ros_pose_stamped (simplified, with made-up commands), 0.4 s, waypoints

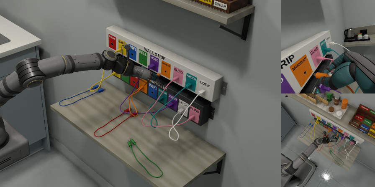R 664 -308 280, 84 0 -54, 0 -100 0, 2, tips 13 28 104, 14 49 106, 5 38 53. Base. Camera -403 -1266 1139, 60 58 -55, 71 -70 3
pose: {position: {x: 0.6644, y: -0.3079, z: 0.2802}, orientation: {x: 0.878, y: 0.002, z: 0.479, w: 0.001}}
gripper: {position: 0.0023}
thumb: {thumb_x: 0.0130, thumb_y: 0.0285, thumb_z: 0.1041}
index: {index_x: 0.0136, index_y: 0.0488, index_z: 0.1055}
middle: {middle_x: 0.0054, middle_y: 0.0381, middle_z: 0.0526}
base: {forward: 0.0000, left: 0.0000, turn_left: 0.000}

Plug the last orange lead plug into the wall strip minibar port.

pose: {position: {x: 0.6874, y: -0.3082, z: 0.2802}, orientation: {x: 0.882, y: -0.008, z: 0.472, w: 0.004}}
gripper: {position: 0.0000}
thumb: {thumb_x: 0.0137, thumb_y: 0.0400, thumb_z: 0.1004}
index: {index_x: 0.0152, index_y: 0.0383, index_z: 0.1018}
middle: {middle_x: 0.0054, middle_y: 0.0380, middle_z: 0.0524}
base: {forward: 0.0000, left: 0.0001, turn_left: 0.000}
